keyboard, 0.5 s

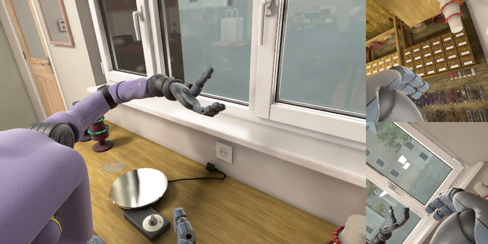R -72 243 200, -29 -9 95, 96 4 29, 83, tips 17 -11 104, 26 92 107, 7 92 107. L 60 184 558, 72 -55 -42, -9 -68 73, 83, tips 17 11 104, 26 -92 107, 7 -92 107. Camera 697, -4 43 90, 100 8 0

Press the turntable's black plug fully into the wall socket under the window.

R> d1 L> d65 f89 w80 k36 q19 j22
